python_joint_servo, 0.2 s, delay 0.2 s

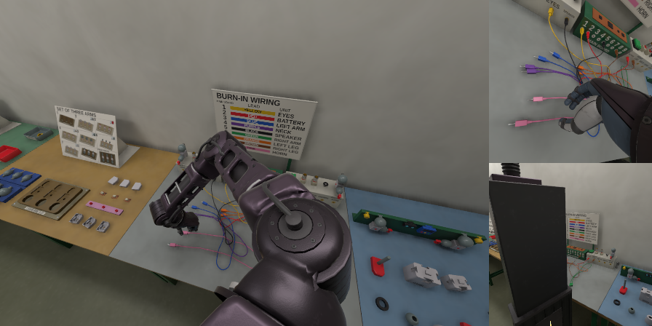R joints 69 40 -116 89 -114 69 -15, 434 -216 112, 7 33 -94, -22 -91 -34, 23, tips 12 21 104, 20 57 105, 6 57 105, -9 34 55, -18 33 50. Torso joints 831. Base. Head -60 46. Camera 92 -72 793, 35 -60 -72, -87 -50 0
arm.servo_j([1.211, 0.694, -2.019, 1.548, -1.993, 1.196, -0.259])
arm.gripper.move(0.023)
arm.move_thumb(0.012, 0.021, 0.104)
arm.move_index(0.020, 0.057, 0.105)
arm.move_middle(0.006, 0.057, 0.105)
arm.move_ring(-0.009, 0.034, 0.055)
arm.move_little(-0.018, 0.033, 0.050)
torso.move(0.831)
base.move(0.000, 0.000, 0.000)
head.move(-1.046, 0.804)

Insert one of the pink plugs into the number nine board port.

arm.servo_j([1.243, 0.479, -2.197, 1.557, -2.275, 1.314, -0.292])
arm.gripper.move(0.024)
arm.move_thumb(0.012, 0.020, 0.104)
arm.move_middle(0.006, 0.058, 0.105)
arm.move_little(-0.017, 0.033, 0.050)
head.move(-1.044, 0.805)
